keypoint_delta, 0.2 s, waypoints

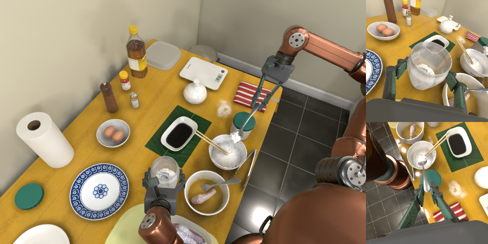R 324 734 590, -26 90 -34, -79 0 61, 19. L -31 829 334, 4 57 82, 100 0 -4, 99. Camera 928, 3 83 56, 100 -4 0

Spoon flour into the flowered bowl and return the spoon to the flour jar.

R470474460518519554547519531 L500500500492499500507499499
